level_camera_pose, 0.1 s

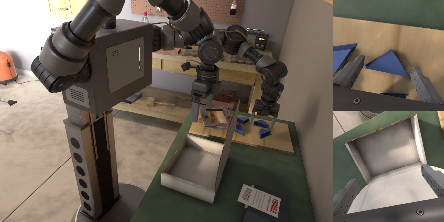R 136 405 705, 0 100 0, 51 0 86, 110. L 494 636 998, 6 99 13, 92 0 -40, 82. Base. Camera 1525, 2 50 86, 100 -4 0
R534601426500600500551500586110 L624659500506599513592500460082 B500500500

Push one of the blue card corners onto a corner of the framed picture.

L624659500506599513592500460063
